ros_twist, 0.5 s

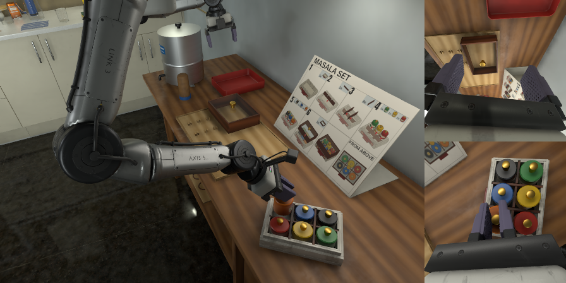R 299 -363 118, 72 -15 -67, -21 -98 0, 15. L 277 355 269, 12 -12 -99, 99 3 12, 94. Base. Camera 61 -848 689, 9 79 -61, 98 -16 -6

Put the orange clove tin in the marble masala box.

right_twist: {linear: {x: 0.000, y: 0.002, z: -0.063}, angular: {x: 0.00, y: 0.00, z: 0.00}}
right_gripper: {position: 0.000}
left_twist: {linear: {x: 0.000, y: 0.000, z: 0.000}, angular: {x: 0.00, y: 0.00, z: 0.00}}
left_gripper: {position: 0.094}
cmd_vel: {linear: {x: 0.000, y: 0.000}, angular: {z: 0.000}}
